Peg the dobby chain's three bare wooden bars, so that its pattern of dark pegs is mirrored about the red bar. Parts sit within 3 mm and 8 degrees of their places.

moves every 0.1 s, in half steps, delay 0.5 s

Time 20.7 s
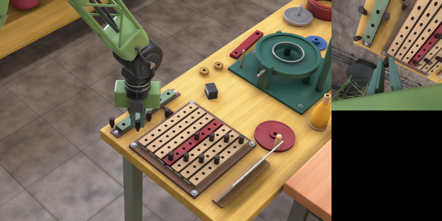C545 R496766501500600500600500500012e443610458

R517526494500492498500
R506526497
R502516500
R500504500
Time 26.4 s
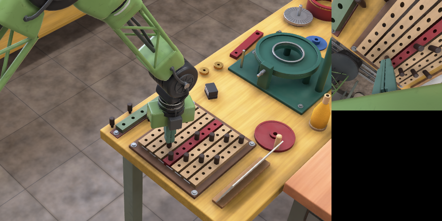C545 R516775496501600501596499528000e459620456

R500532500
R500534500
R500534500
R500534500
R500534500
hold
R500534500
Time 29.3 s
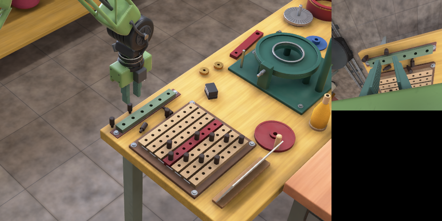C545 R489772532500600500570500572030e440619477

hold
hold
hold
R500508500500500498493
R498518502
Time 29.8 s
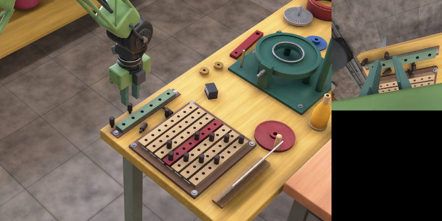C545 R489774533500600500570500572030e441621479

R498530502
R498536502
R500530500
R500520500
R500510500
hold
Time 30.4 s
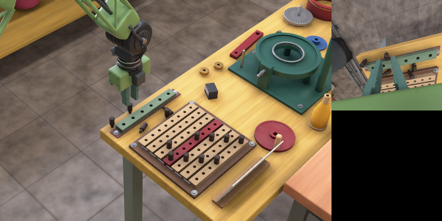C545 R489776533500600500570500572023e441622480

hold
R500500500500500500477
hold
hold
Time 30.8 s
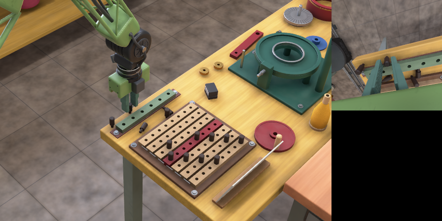C545 R488782533500600500570500572023e443625482

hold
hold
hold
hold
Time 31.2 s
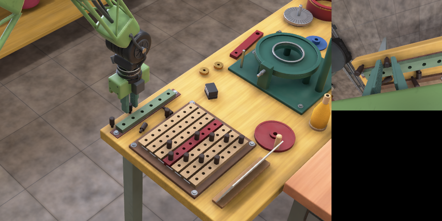C545 R488783533500600500570500572019e443626483

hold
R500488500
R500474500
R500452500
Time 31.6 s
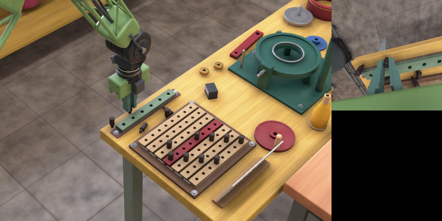C545 R488783533500600500570500572012e443626483

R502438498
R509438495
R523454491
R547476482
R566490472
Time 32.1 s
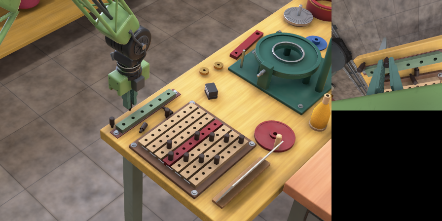C545 R488779533500600500570500572012e442624481

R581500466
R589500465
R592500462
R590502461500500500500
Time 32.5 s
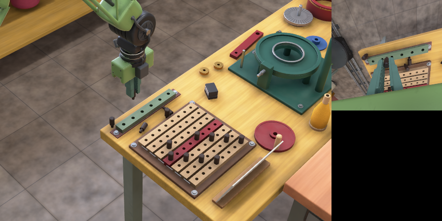C545 R492767531500600500570500572012e439618475

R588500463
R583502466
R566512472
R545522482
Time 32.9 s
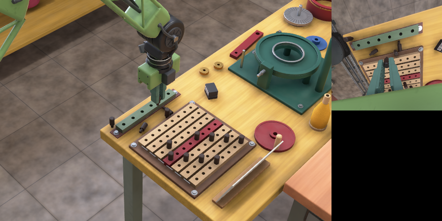C545 R510766524500600500570500572012e449620470

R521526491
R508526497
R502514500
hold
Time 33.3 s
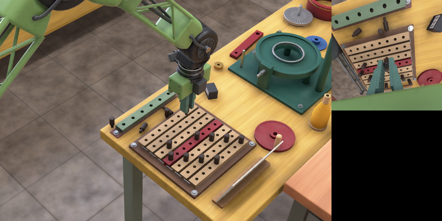C545 R529767516500600500570500572012e460625465

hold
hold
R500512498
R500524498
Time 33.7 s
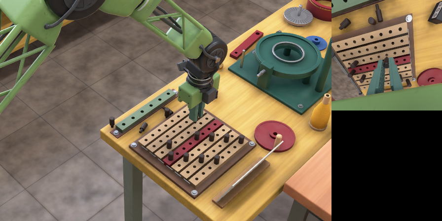C545 R534772514500600500569500572012e465630465

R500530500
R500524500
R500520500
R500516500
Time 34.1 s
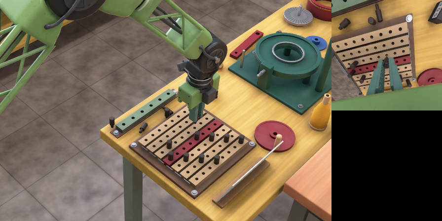C545 R534772514500600500569500572012e465630465

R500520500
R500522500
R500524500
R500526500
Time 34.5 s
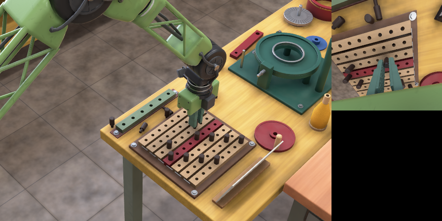C545 R534778514500600500569500572012e467633466

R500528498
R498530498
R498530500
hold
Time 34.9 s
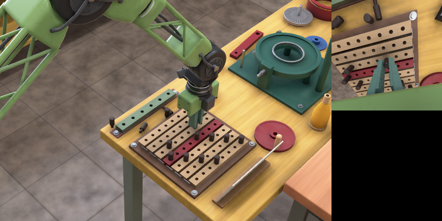C545 R534778514500600500569500572012e468633466

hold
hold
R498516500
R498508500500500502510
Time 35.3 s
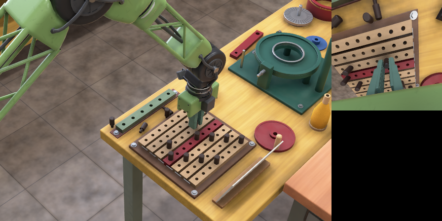C545 R534779514501600500569499572012e468634466

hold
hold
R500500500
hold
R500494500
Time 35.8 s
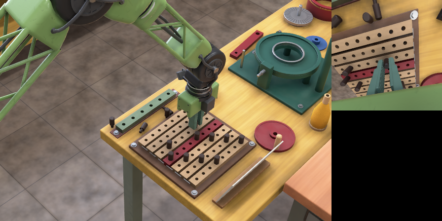C545 R534779514500600500569500572012e468634466

R500486500
R500474500
R500470500
R498474500
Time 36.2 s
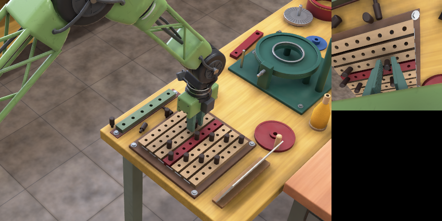C545 R534780514500600500569500572022e468634467

R500484500
R500492500
hold
hold
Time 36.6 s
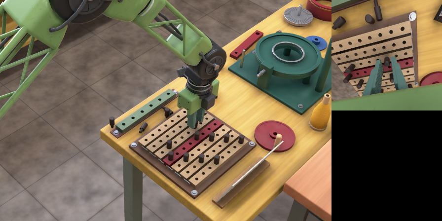C545 R534776514500600500569500572022e467633466

R500502500500500500477
hold
R500500500
hold
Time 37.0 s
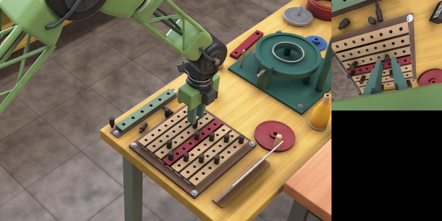C545 R533773514500600500569500572022e466630465

hold
hold
R500504500
R500512500
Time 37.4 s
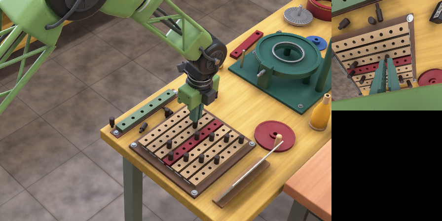C545 R533773514500600500569500572000e466630465

R500516500
R500514500
R500510500
R500510500
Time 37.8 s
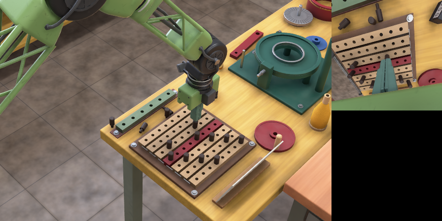C545 R533773514500600500569500572000e466630465

R500514500
R500518500
R500522500
R500526500
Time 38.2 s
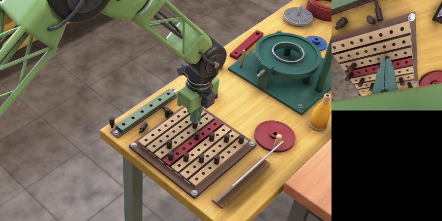C545 R533776514500600500569500572000e467632465

R500530500
R500534500
R500536500
R500538500
R500536500
hold
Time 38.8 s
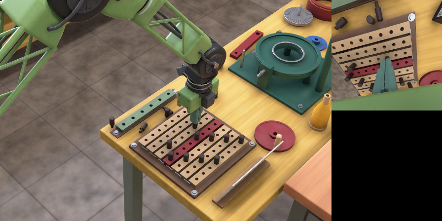C545 R533776514500600501569499572000e467632465

hold
R500522500498500500524
R500510500
R496486501
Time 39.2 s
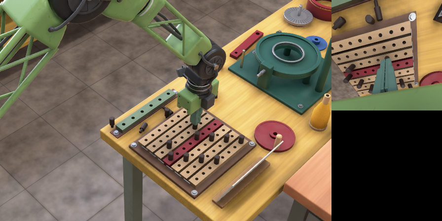C545 R534777514500600501569499572000e467633466

R491466505
R478462517
R462474531
R444490545
R437498550
R444506543
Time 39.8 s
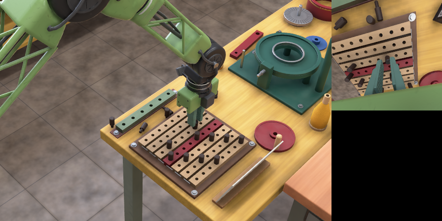C545 R533775514500600500569500572028e466632465

R458516531
R477520519
R491522509
R498516502
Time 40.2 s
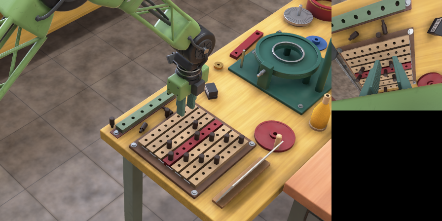C545 R525770521500600500570500572030e459627468

hold
hold
hold
hold
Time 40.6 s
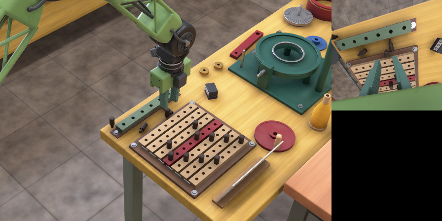C545 R516772528501600500570500572030e455627473

hold
R500508502500500500493
R498516502
R498528502
R498534502
R500532502
R500522500
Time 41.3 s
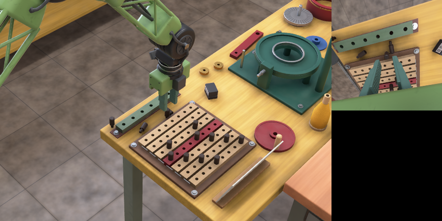C545 R515774528500600500569500572030e455628474

R500510500
hold
R500500500502500500477
hold
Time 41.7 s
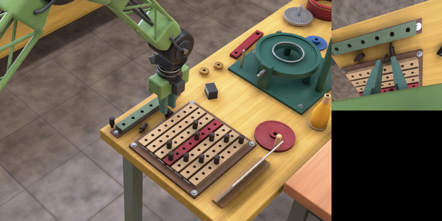C545 R515780529500600500569500572023e457631476

hold
hold
hold
hold
